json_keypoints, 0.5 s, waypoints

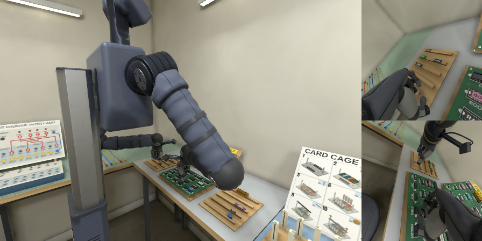R 315 -25 41, 0 -1 -100, 45 89 -1, 11, tips 18 28 107, 17 64 108, 6 45 63, -10 43 56, -22 42 51. L 332 223 41, 1 -1 -100, -46 -89 0, 15, tips 17 -26 107, 17 -68 107, 6 -43 75, -10 -40 66, -21 -39 60. Base. Camera -169 -650 506, 60 78 -18, 79 -61 0
{"right": {"points": [314.5, -24.0, 161.1, 307.5, -38.7, 41.2, 321.6, -10.9, 41.0], "thumb": [17.6, 28.3, 106.7], "index": [17.5, 64.2, 108.5], "middle": [6.4, 44.8, 63.0], "ring": [-10.0, 43.3, 55.8], "little": [-22.0, 42.0, 50.7]}, "left": {"points": [330.4, 224.1, 160.6, 323.9, 207.9, 40.6, 340.0, 238.6, 40.6], "thumb": [16.9, -25.8, 106.6], "index": [17.3, -67.7, 107.4], "middle": [6.4, -43.4, 74.7], "ring": [-9.7, -40.1, 66.1], "little": [-21.4, -39.2, 59.8]}, "base": [0.0, 0.0, 0.000]}

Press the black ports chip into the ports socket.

{"right": {"points": [315.9, 35.0, 146.3, 316.0, 24.7, 26.3, 316.3, 44.7, 26.3], "thumb": [17.6, 33.5, 104.1], "index": [18.5, 56.9, 105.2], "middle": [6.4, 44.3, 63.2], "ring": [-10.1, 42.7, 56.0], "little": [-21.6, 42.1, 50.6]}, "left": {"points": [313.1, 262.1, 158.3, 313.3, 244.1, 38.3, 312.6, 279.2, 38.2], "thumb": [17.0, -25.3, 106.7], "index": [17.2, -67.7, 107.2], "middle": [6.4, -43.5, 75.0], "ring": [-10.5, -40.1, 66.1], "little": [-21.2, -39.2, 60.0]}}
